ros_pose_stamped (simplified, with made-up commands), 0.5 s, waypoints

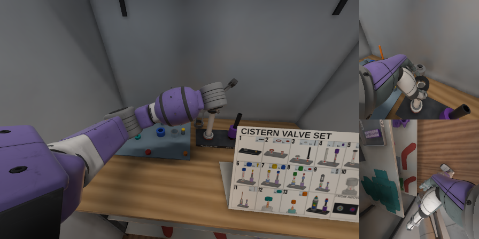R 140 -107 677, 11 99 -12, 17 -14 -97, 96, tips 15 -12 123, 21 106 124, 4 106 125, -13 107 122. L 640 201 1036, 60 -23 -76, -36 -93 -1, 32, tips 14 -14 124, 15 -77 126, 6 -44 66, -10 -42 59. Base. Head 35 37. Camera 154 50 1337, 65 45 -61, 57 -82 0
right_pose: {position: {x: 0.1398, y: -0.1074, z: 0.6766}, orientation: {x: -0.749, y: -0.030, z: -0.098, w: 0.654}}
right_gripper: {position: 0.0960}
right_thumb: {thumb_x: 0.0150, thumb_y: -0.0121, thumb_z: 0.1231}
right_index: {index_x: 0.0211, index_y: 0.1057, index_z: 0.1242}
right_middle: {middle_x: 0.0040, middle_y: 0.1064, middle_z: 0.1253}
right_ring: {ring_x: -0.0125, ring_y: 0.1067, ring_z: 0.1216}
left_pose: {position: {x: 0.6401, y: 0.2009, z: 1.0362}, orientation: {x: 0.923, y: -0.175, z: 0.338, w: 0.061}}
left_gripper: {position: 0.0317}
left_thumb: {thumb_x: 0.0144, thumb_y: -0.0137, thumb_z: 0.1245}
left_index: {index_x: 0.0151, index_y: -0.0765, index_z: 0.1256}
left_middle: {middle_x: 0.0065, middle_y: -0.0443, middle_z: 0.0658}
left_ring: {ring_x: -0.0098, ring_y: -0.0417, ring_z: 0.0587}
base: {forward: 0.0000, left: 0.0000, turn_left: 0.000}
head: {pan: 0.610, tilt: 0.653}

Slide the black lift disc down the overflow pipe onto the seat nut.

right_pose: {position: {x: 0.1401, y: -0.1072, z: 0.6766}, orientation: {x: -0.749, y: -0.030, z: -0.098, w: 0.654}}
right_thumb: {thumb_x: 0.0149, thumb_y: -0.0120, thumb_z: 0.1231}
right_index: {index_x: 0.0211, index_y: 0.1056, index_z: 0.1243}
right_middle: {middle_x: 0.0039, middle_y: 0.1063, middle_z: 0.1253}
right_ring: {ring_x: -0.0126, ring_y: 0.1067, ring_z: 0.1216}
left_pose: {position: {x: 0.6423, y: 0.1997, z: 1.0272}, orientation: {x: 0.925, y: -0.177, z: 0.332, w: 0.055}}
left_gripper: {position: 0.0168}
left_thumb: {thumb_x: 0.0154, thumb_y: -0.0207, thumb_z: 0.1235}
left_index: {index_x: 0.0151, index_y: -0.0709, index_z: 0.1245}
left_middle: {middle_x: 0.0064, middle_y: -0.0443, middle_z: 0.0657}
base: {forward: 0.0001, left: -0.0001, turn_left: 0.000}
